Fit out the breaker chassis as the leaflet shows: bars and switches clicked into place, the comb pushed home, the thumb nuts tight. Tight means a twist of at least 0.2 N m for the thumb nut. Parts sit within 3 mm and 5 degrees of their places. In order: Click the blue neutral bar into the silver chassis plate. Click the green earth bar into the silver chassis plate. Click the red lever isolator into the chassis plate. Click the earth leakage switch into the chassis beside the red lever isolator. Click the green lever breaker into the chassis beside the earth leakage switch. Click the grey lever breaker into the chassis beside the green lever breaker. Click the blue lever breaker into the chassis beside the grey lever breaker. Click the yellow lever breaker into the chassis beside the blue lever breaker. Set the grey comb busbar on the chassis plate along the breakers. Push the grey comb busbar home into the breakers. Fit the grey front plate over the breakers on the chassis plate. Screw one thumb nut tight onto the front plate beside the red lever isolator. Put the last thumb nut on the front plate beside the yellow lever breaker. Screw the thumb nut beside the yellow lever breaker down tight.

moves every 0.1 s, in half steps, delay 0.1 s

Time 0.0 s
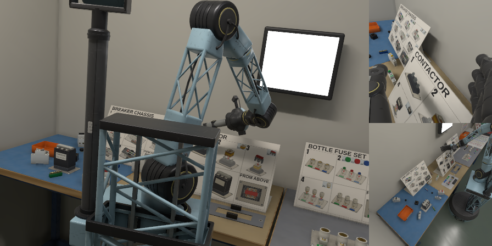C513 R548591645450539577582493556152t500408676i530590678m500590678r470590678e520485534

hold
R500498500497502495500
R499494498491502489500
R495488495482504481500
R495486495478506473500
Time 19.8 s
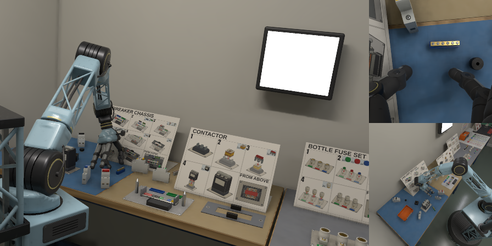C513 R428662680531593479449498414070t500453676i530622659m500546678r470625657e414529601

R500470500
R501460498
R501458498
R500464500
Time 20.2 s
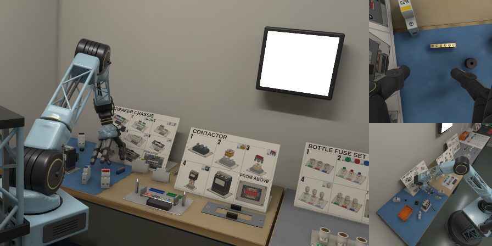C513 R428655680531593480450498414076t500450676i530622659m500548678r470625657e414527599

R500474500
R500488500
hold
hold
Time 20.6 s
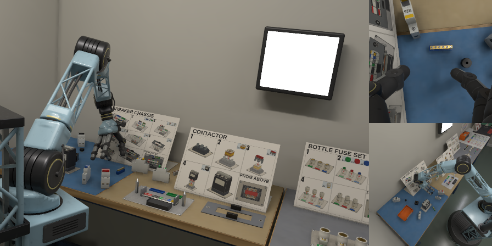C513 R428651680531593480449498414076t500450676i530622659m500548678r470625657e414524597

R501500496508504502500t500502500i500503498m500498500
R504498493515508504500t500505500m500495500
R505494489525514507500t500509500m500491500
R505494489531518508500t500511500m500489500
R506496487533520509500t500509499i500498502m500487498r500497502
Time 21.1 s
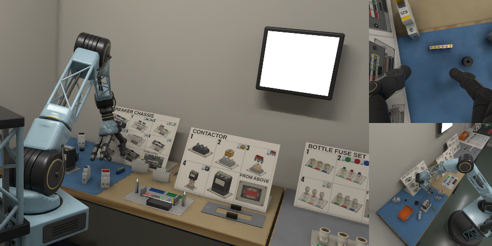C513 R428651679528595487445505417068t500453676i530624657m500545678r470625657e415520592

R508496488532520511500t500501500i500501500m500499500r500500501
R508496488532522513500t500501500m500499500
R508496488532524513500t500504500i500500499m500494499
R508496486530524512500t500516497i500496503m500475493r500496504
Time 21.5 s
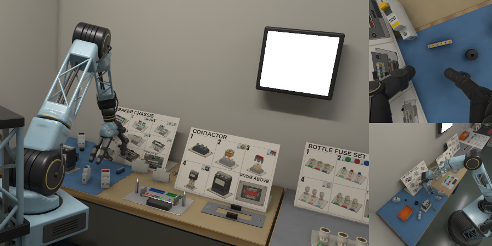C513 R429650677521598506432519429055t500459675i530625657m500537678r470624657e417511582

R506496485527524514500t500502500i500501499m500500501r500501500
R508498486525526515500i500503497m500507502
R508498486523528515500i500503497
R508498486521530516500t500496501i500505496
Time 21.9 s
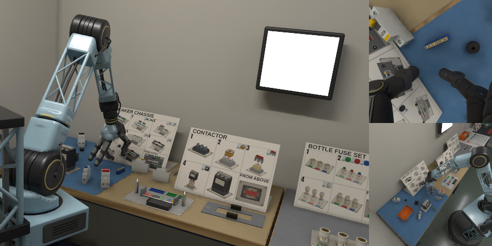C513 R430650675515596522419524447041t500466675i530620661m500530677r470624658e417505574

R506498485517530515500r500502498
R508498486512534516500i500508493
R506500485508534515500i500505496
R508500486506536516500
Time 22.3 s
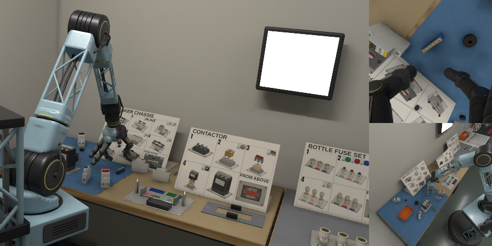C513 R432649672511595530408521467050t500462676i530621660m500536678r470623659e417502569

R508502486502536515500e495496496
R508500486500536516500e494498498
R506500487498536516500
R509500488496536515500
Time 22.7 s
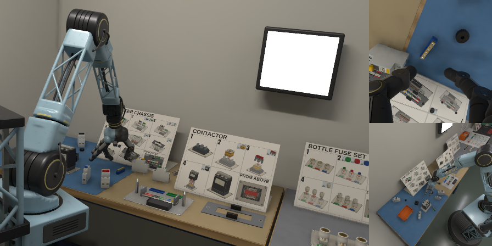C513 R433649669509595531401511493051t500462676i530625657m500536678r470623659e417501568

R509502488492534514500
R508504488490534514500
R508504488490534514500
R507502489490530514500
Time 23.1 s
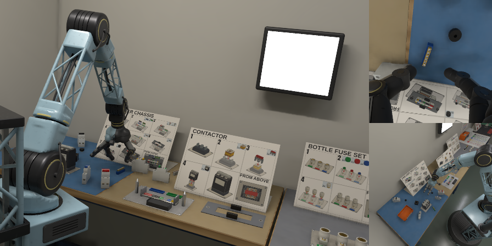C513 R435650666505597524402500521051t500462676i530625657m500536678r470623659e417501568

R506502491491524510500
R504502495492518506500
R501500496495512505500
R501500498497506503500
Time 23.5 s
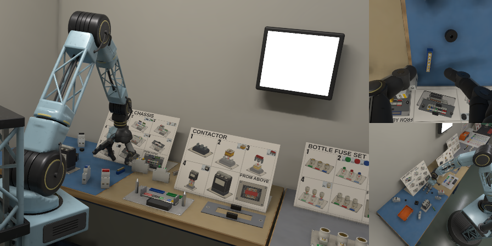C513 R436650664502598518408495539051t500462676i530625657m500536678r470623659e418502570

hold
hold
hold
hold
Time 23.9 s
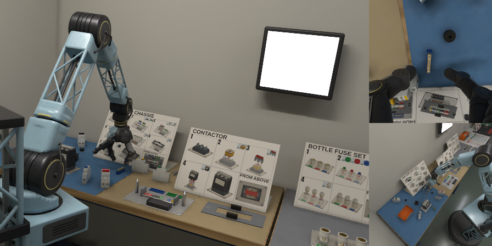C513 R436650664501599517409494542051t500462676i530625657m500536678r470623659e418502570

R501520498500502500500t500503500m500496500r500502498
R500540500t500505500m500495500
R502552501m500495500
R502548501t500505500m500495500
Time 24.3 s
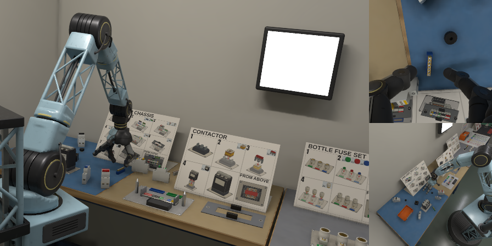C513 R436654664501599516410494542046t500464676i530625657m500533678r470622659e419504573

R501536498t500505500m500495500
R500524500t500505500m500495500
R500512500t500505500m500495500
Rt500505500m500495500
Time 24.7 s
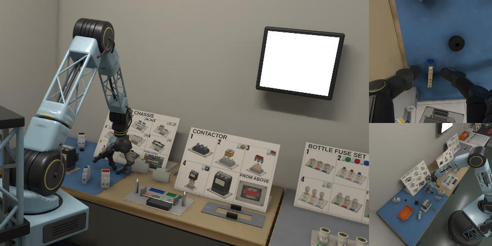C513 R436662664501599516410494543037t500469676i530625657m500528678r470622659e420507577

Rt500505500m500495500
Rt500505500m500495500
R500500500t500505500m500495500
Rt500505500m500495500
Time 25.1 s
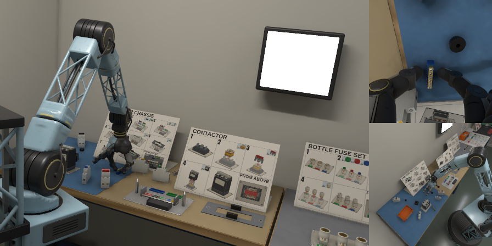C513 R436663664501599516410494542026t500474676i530625657m500523678r470622659e420508577

Rt500505500m500495500
Rt500505500m500495500
Rt500505500m500495500
Rt500504500m500495500
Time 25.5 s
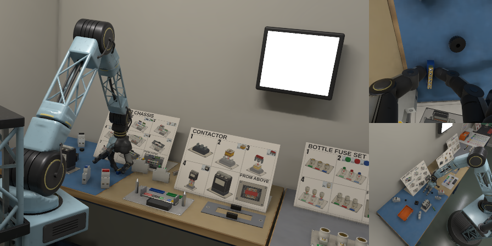C513 R436663664501599516410494542015t500479676i530625657m500517678r470622659e420508577

Rt500501500m500498499
Rt500512495i500496503m500480491r500501499
Rt500525487i500493506m500462477r500497502
Rt500534480i500493506m500451465r500493505
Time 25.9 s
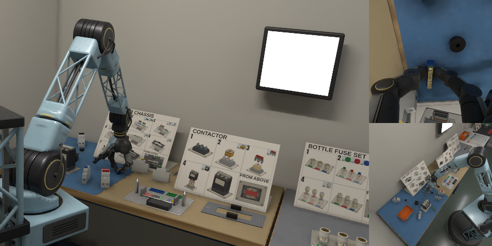C513 R436663664501599516410494542010t500482676i530625657m500515679r470622659e420508577

Ri500492506m500453467r500492506
Rt500533481i500492506m500452467r500494504
Ri500492506r500498502
R500496500t500532482i500492505
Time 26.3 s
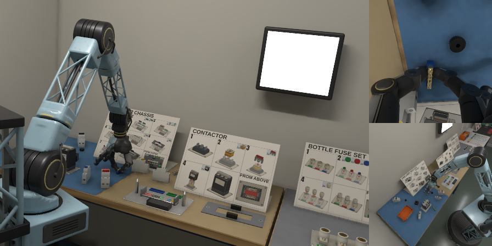C513 R436663664501599516410494542005t500484675i530615665m500513677r470609670e420508577

R502474499i500492505r500502499
R506452493501504498500i500492505
R527438476505512497500i500492505
R547440457509520496500i500492505
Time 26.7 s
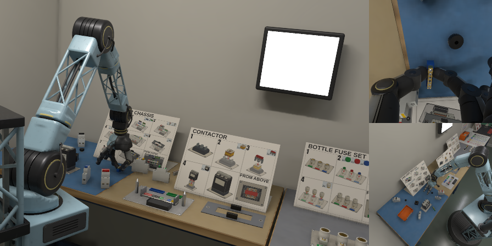C513 R436660664501599516410494543005t500484675i530607670m500512677r470609670e419505574

R566446441511526497500
R569450438513526497500
R570452440511526499500
R567448444510526501500i500500499r500501499
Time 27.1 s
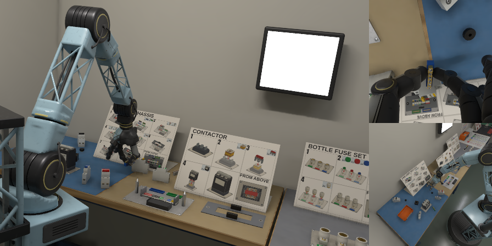C513 R446648655506597522417493555005t500484675i530599675m500512677r470607671e418497560

R557452451508522500500
R542462462505524504500
R522478479505550512500i500497501
R510492494508580523500
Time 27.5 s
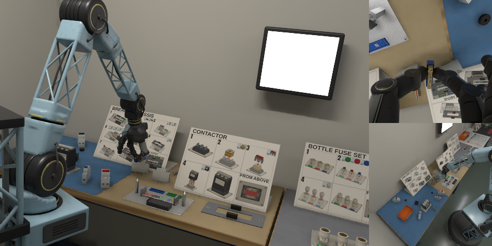C513 R460637644511595528429487569005t500484675i530598675m500512677r470604673e418491548

R499500502511596528500e471502517
R499500502511598530500
R498500499511598530500
R501500498511600528500
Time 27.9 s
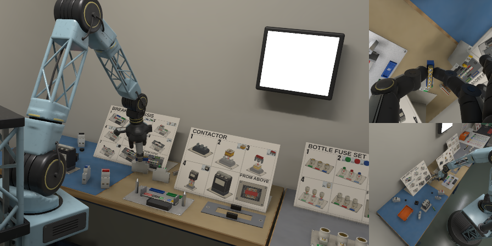C513 R461636643511595528486474596005t500484675i530595676m500512677r470603673e413491549

R500500500511600528500
R498498501512598530500
R500498500512598530500
R502500499511600530500e469504516
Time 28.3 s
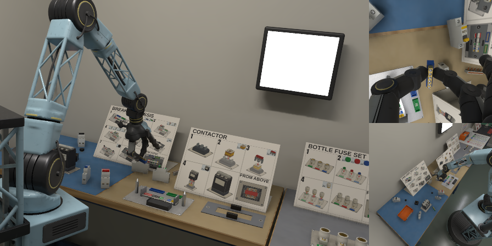C513 R461636643511596528557471577005t500484675i530595676m500512677r470603673e408491552

R500500500511600528500
R498500501511598528500
R501500498513598528500
R500500500512600530500
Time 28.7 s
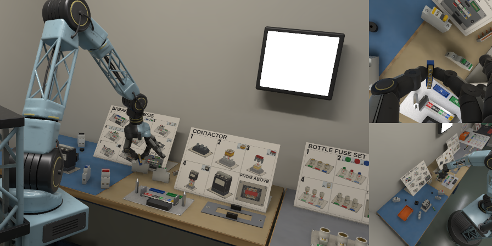C513 R461636643511596527595482526005t500484675i530595676m500512677r470603673e402492555

R500500500512600530500
R499498502511598530500e461510521
R500500500511598528500
R498500499511598528500
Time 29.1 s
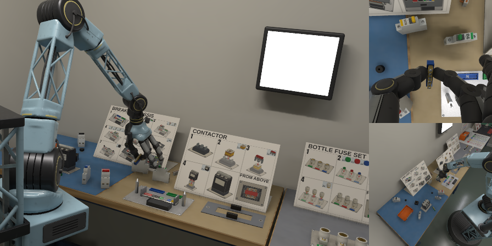C513 R461636643510595528586506449005t500484675i530595676m500512677r470603673e396494558

R501500498511600530500
R500498500512600530500
R502496499511594528500
R516486486507566519500
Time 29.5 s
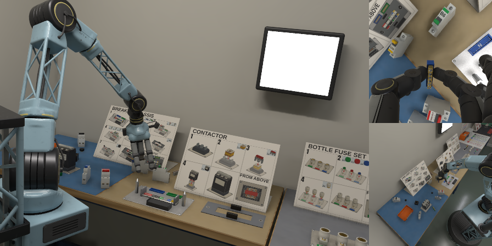C513 R461636643510595528528524407005t500484675i530595676m500512677r470603673e388496562

R538472469503536511500
R561474450499524512500e516496496
R574488439493526517500
R573518445486524521500
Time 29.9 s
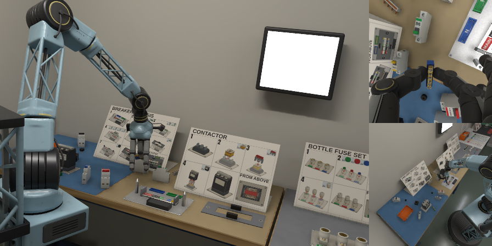C513 R466633639510595528494529404005t500484675i530595676m500512677r470603673e387496562

R565544451479520523500
R557566459474518526500
R549576466474516526500
R541574472477512523500
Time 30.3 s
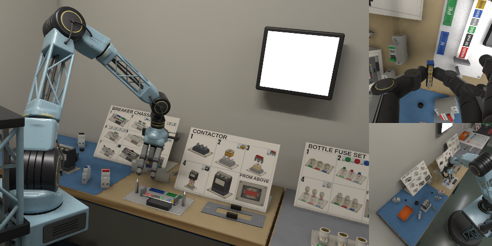C513 R481640626497599514472513405005t500484675i530595676m500512677r470603673e397505577

R533564476481510516500
R523548483487506509500
R513536491494504507500
R505518497
